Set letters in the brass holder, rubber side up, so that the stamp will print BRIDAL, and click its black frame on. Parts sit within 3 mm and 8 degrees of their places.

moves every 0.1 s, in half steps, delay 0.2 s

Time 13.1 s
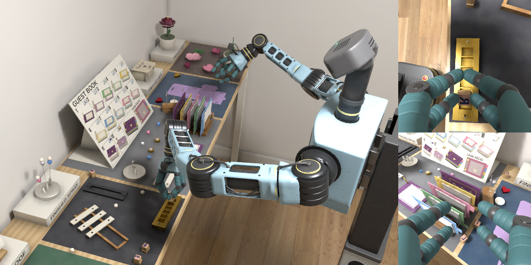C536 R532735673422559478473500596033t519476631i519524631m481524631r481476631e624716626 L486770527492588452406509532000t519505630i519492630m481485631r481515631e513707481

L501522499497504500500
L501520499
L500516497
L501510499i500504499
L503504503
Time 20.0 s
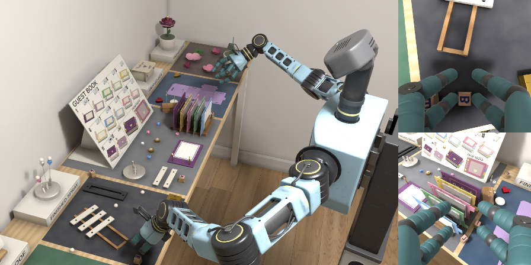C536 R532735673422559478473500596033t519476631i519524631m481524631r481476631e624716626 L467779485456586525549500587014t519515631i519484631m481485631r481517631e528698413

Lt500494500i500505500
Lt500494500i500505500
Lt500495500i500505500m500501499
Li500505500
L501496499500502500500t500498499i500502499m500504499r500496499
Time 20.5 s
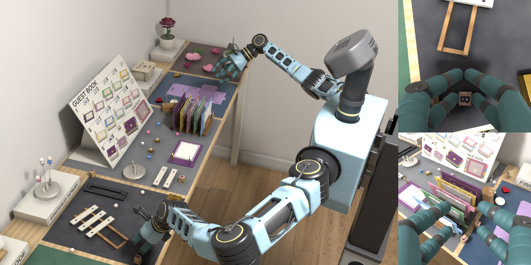C536 R532735673422559478473500596033t519476631i519524631m481524631r481476631e624716626 L467779485456586525549500587000t519506632i519491631m481485632r481516632e528698413

L503482500t500496498i500505498m500507498r500493498
L504464504500506500500
L512446522500520503500
L520436546500540506500i500504498
L534444575500562506500
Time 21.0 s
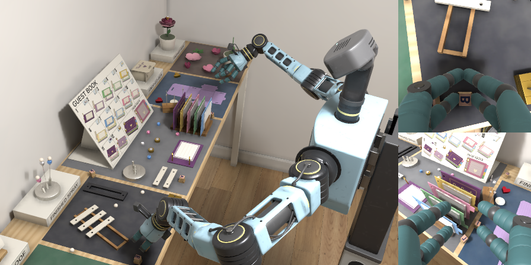C536 R532735673422559478473500596033t519476631i519524631m481524631r481476631e624716626 L467774486456586526552500585000t519505631i519492631m481486631r481516631e529697412

L545458599502580507500e477492522
L550476611503590508500
L551486613505596510500
L552494611505596510500
L552498608506596508500
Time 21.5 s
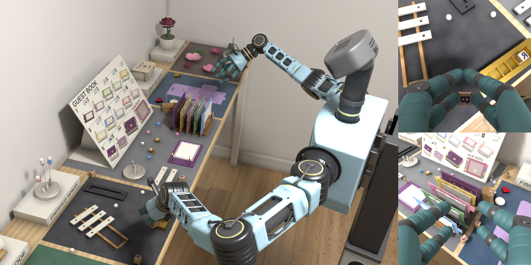C536 R532735673422559478473500596033t519476631i519524631m481524631r481476631e624716626 L476766506472584547589504546000t519505631i519492631m481486631r481516631e525696416

L552500608507592507500
L549498606509586505500
L545500596509574503500t500498499
L540502583509558503500
L529510560506540503500
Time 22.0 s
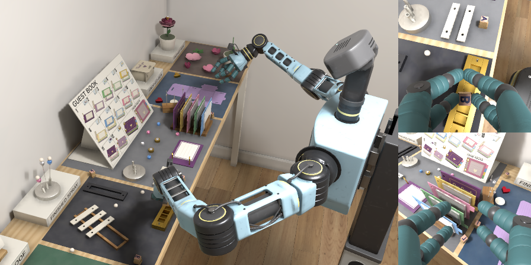C536 R532735673422559479473500596033t519476631i519524631m481524631r481476631e624716626 L487766529503581558598508484000t519505631i519492631m481486631r481516631e516699430

L520518537504524501500e485510543
L510516515e492504523
L504510504e495500514
Le500506503
Li500503498
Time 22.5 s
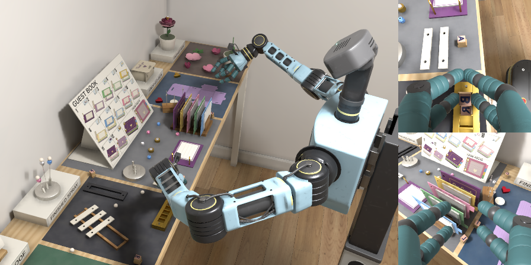C536 R532735673422559479473500596033t519476631i519524631m481524631r481476631e624716626 L491769537514580559594509466000t519505631i519492631m481486631r481516631e513701438

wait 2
L501498499
L501502499
L500510500
L500518500
L500522500
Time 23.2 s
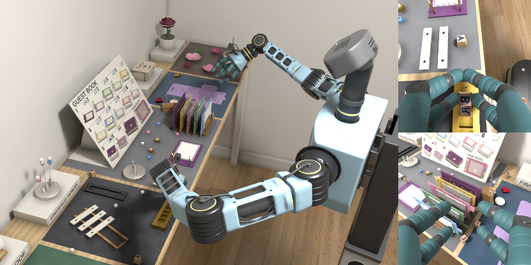C536 R532735673422559478473500596033t519476631i519524631m481524631r481476631e624716626 L491770537514580559594509466000t519505631i519492630m481486631r481516631e513702438

L501520499500502500500
L501518499
L501512496
L500506494
L501502493
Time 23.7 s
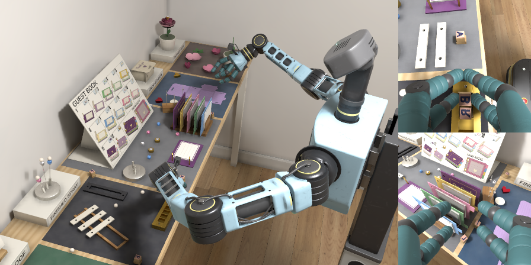C536 R532735673422559478473500596033t519476631i519524631m481524631r481476631e624716626 L491774538515580559593509465000t519505631i519492630m481486631r481516631e513704439

L504500493
L505502494
L504502498496500499500
L501506501491500497500
L499508507484500494500
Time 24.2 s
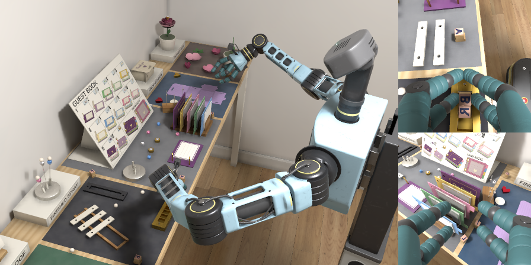C536 R532735673422559478473500596033t519476631i519524631m481524631r481476631e624716626 L491774537514580559593509465000t519505631i519492630m481486631r481516631e513704439

L499510510481500494500
L497510509481498494500
L500508506486498498500
L501504501491500497500
hold
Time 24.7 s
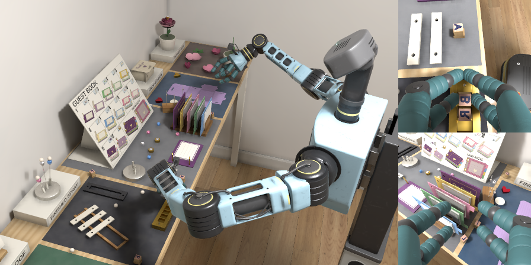C536 R532735673422559478473500596033t519476631i519524631m481524631r481476631e624716626 L491777538518585550594501465000t519505631i519492630m481486631r481515631e511704445

L501500499
hold
hold
hold
hold
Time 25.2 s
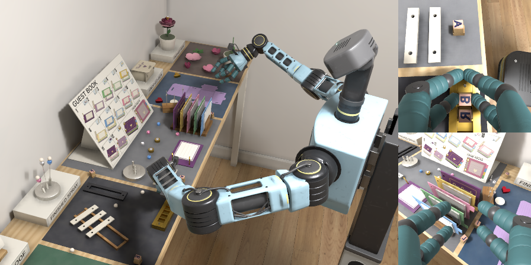C536 R532735673422559478473500596033t519476631i519524631m481524631r481476631e624716626 L491777538518586548594499465000t519505631i519492630m481486631r481515631e510704446

L501500499
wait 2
R505498480500502497500 Lt500500499i500502499m500505498r500496498
R508500461500504497500 Lt500509500i500494500m500499499r500501499
R514500434501506493500 L501500499t500517501i500486501m500492500r500507500
R519500412501510490500 Lt500518501i500484501m500490500r500508500
R522500385501514487500 L501500499t500512500m500491500r500508500
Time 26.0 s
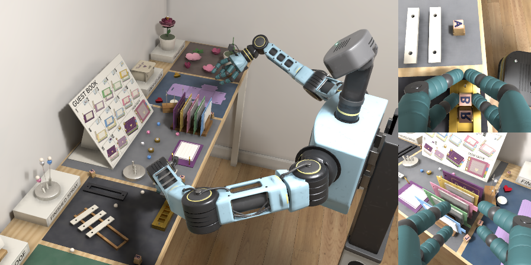C536 R533735668423560480475500597033t519476631i519524631m481524631r481476631e629719626 L490777538518586548594499465010t519513631i519487631m481484631r481518631e510704446

R525502365501516484500 L501496499i500494500r500504500
R525502352501518482500e586480498 L501482499
R525502346501520479500 L506466497
R527502345499522477500 L522446493499498501500
R528504346499522477500 L545434490e502462472
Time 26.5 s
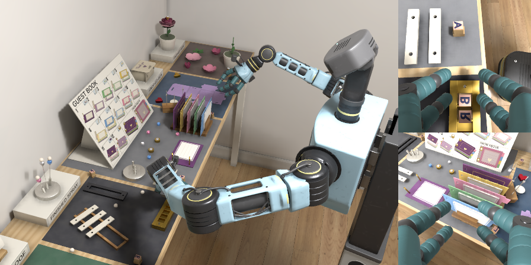C536 R538736642429569491488500599033t519476631i519524631m481524631r481476631e648718625 L491775538518586548594499465034t519525631i519475631m481475631r481524631e510703446

R527502353499520480500 L573426486496494502500e504450463
R527502362501520482500 L597424484493494502500e508454459
R524500377501516484500 L615422481493492502500e510456460
R520500393501514487500 L622424480492492503500
R517500414500510492500 L621428478493492502500
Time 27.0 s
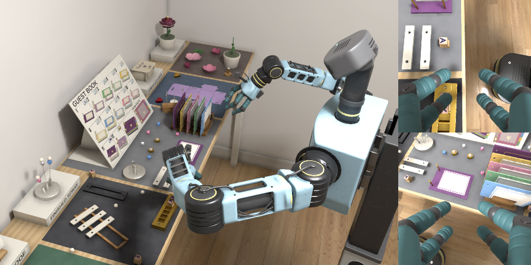C536 R543737613439579502503500600033t519476631i519524631m481524631r481476631e649716626 L505760536515588546595500469034t519525631i519475631m481475631r481524631e512694438

R513500433498506493500 L615434481493494502500
R508500459 L603442483494494500500
L590450485494496500500
L572460487496496499500
L559468489496498499500
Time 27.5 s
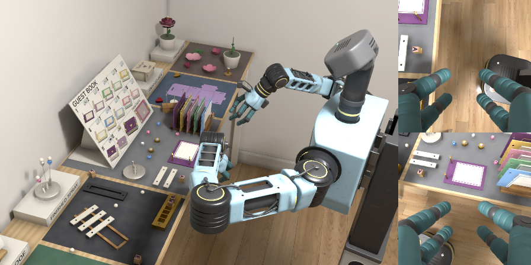C536 R546738600443582504508500600033t519476631i519524631m481524631r481476631e643720625 L528747532510590542596501474034t519525631i519475631m481475631r481524631e514687434

L537480493
hold
hold
hold
hold
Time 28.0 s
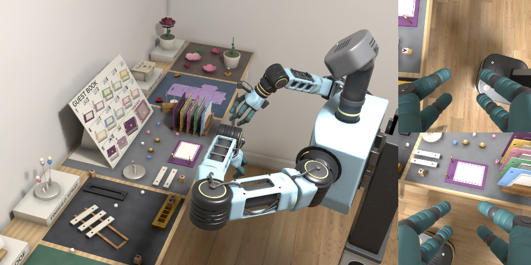C536 R546738600443582504508501600033t519476631i519524631m481524631r481476631e643720625 L535743531510591541597500475034t519525631i519475631m481475631r481524631e513686434

hold
hold
R503500500
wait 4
B503497499
B507493498
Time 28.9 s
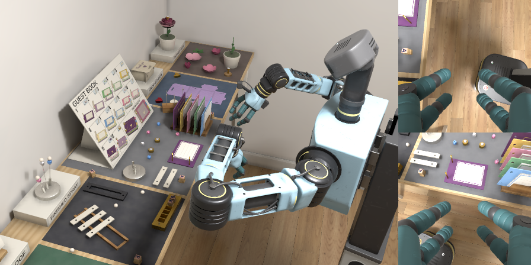C536 R546738600443582504508501600033t519476631i519524631m481524631r481476631e643720625 L535743531511591541597500475034t519525631i519475631m481475631r481524631e513686434

B513488498
B518483497
B523477495
B528472493
B532468493
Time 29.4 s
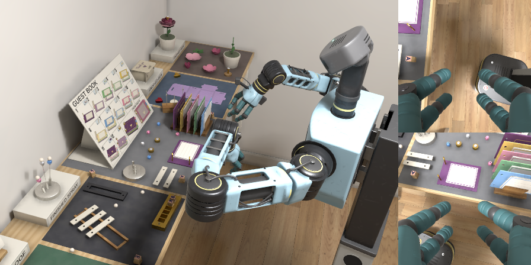C536 R543738612443582505509500600033t519476631i519524631m481524631r481476631e641720635 L532743544511591541596500473034t519525631i519475631m481475631r481524631e510686445

B536465492
B540461492
B544458491
B546455490
B548452489
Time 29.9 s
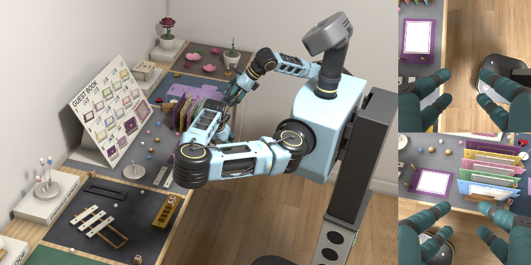C536 R540738639443582506512500599033t519476631i519524631m481524631r481476631e638720661 L526743571512591541596500471034t519525631i519475631m481475631r481524631e501686475

B550450489
B552449489
R503500500 B553448489
B553448489
B553448488
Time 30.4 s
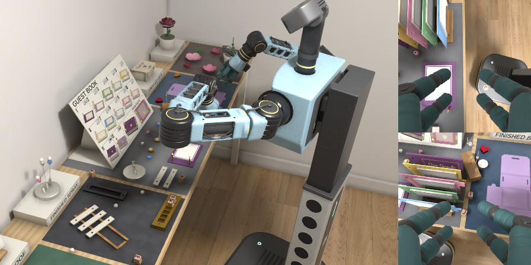C536 R535738683443582509516501599033t519476631i519524631m481524631r481476631e634720696 L518743615514591540594500467034t519525631i519475631m481475631r481524631e490686516

B552449488
B551450489
B549452490
B546455490
B543458491
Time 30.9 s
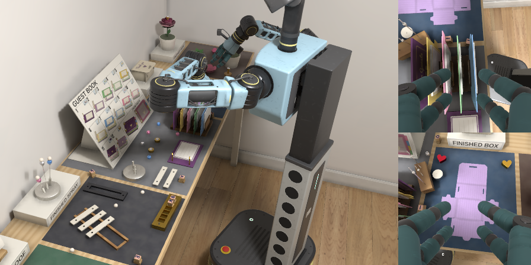C536 R533738719444582511520501598033t519476631i519524631m481524631r481476631e632720732 L513743652516591539593500463034t519525631i519475631m481475631r481524631e480686559

B540461491
B537464492
B532468493
B528472494
B523477495
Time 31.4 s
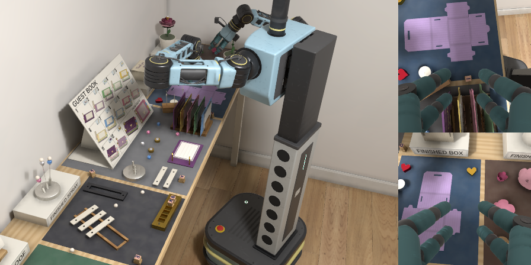C536 R532738750444582512523501597033t519476631i519524631m481524631r481476631e632720760 L510743684517591539592500460034t519525631i519475631m481475631r481524631e474686591

B518483496
B513488497
B508493498
hold
hold
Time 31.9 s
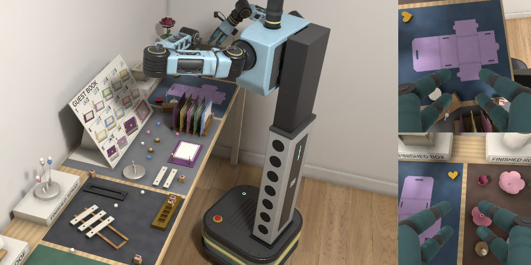C536 R532738763444582513524501597033t519476631i519524631m481524631r481476631e632720771 L509743697517591538591500459034t519525631i519475631m481475631r481524631e472686604

hold
hold
hold
L511510494496502502500
L525522485492504503500
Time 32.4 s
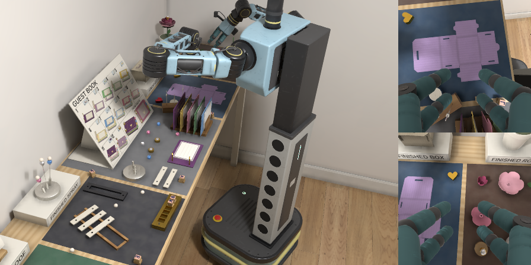C536 R532738763444582513524501597033t519476631i519524631m481524631r481476631e632720771 L509743697517591538591500459034t519525631i519475631m481475631r481524631e472686605

L543538474485508508500
L557552468478510512500
L574570462468514517500
L585580456461518521500
L585584453460520523500
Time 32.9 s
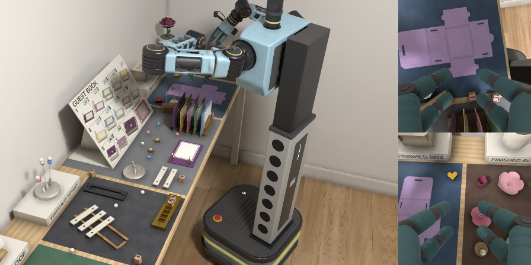C536 R532738763444582513524501597033t519476631i519524631m481524631r481476631e632720771 L518752692514596526589500454034t519525631i519475631m481475631r481524631e471686613

L577580452463518523500e517512641
L562574457471516520500e523518619
L548566460478512515500e522526591
L526554466485508510500
L509542476
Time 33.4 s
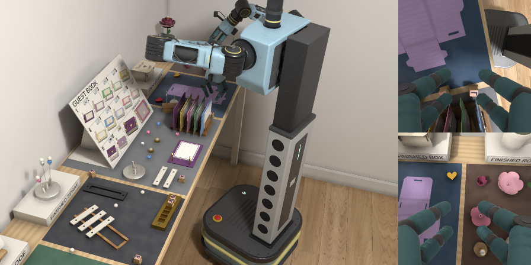C536 R532738763444582513524501597033t519476631i519524631m481524631r481476631e632720771 L532768682500600501582500443034t519525631i519475631m481475631r481524631e473690640

L499524483
L498512490
hold
hold
hold
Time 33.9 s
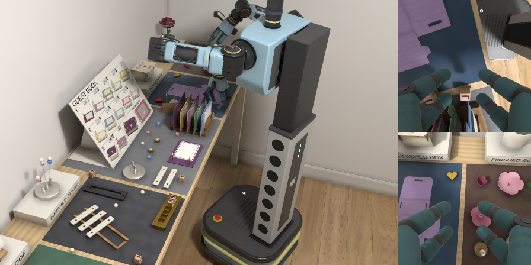C536 R532738763444582513524501597033t519476631i519524631m481524631r481476631e632720771 L533774679498600497581500442034t519525631i519475631m481475631r481524631e474693642

L497512492500498500500
L492524485500496500500
L491532481500494500500
L489532479
L491528483
L492522488
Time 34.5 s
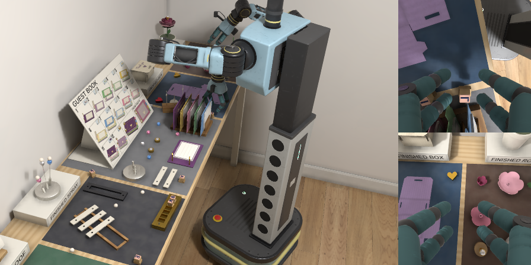C536 R532738763444582513524501597033t519476631i519524631m481524631r481476631e632720771 L532778677498600497583500444034t519525631i519475631m481475631r481524631e473695640

L495514490
hold
L500502497
hold
hold
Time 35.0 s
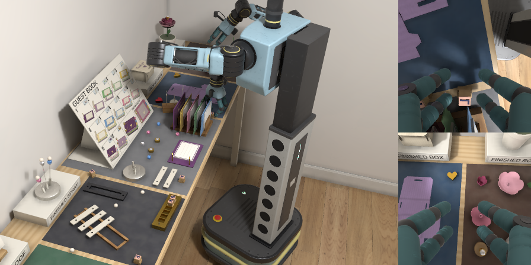C536 R532738763444582513524501597033t519476631i519524631m481524631r481476631e632720771 L531781675498600497583500444034t519525631i519475631m481475631r481524631e473697639

Lt500495500i500505500m500505500r500495500
hold
Lt500495500i500506500m500505500r500495500
Lt500495500i500506500m500505500r500495500
Lt500495500i500505500m500505500r500495500
Lt500495500i500505500m500505500r500495500
Lt500495500i500505500m500505500r500495500
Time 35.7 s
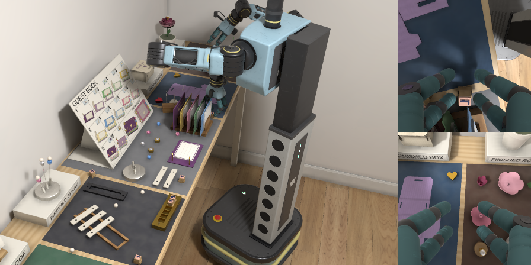C536 R532738763444582513524501597033t519476631i519524631m481524631r481476631e632720771 L531781675498600497583500444018t519517631i519483631m481482631r481517631e473697639

Lt500495500i500505500m500505500r500495500
Lt500495500i500506500m500499500r500500499
Lt500495500i500505500m500499500
Lt500495500i500506500r500500499
Lt500495500i500506500
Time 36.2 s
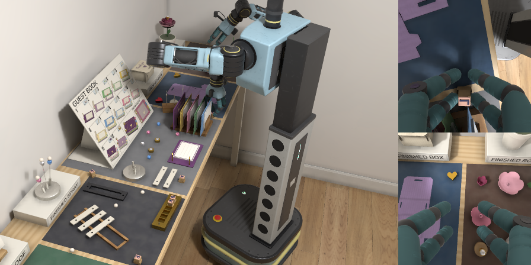C536 R532738763444582513524501597033t519476631i519524631m481524631r481476631e632720771 L531781675498600497583500444005t519510631i519490631m481484632r481515631e473697639

Lt500498499i500504498m500507498r500494499
Lt500495497i500509495m500512496r500489497
L503490503500498500500t500499498i500503497m500506498r500495498
L509474511500496500500
L509448522500484500500
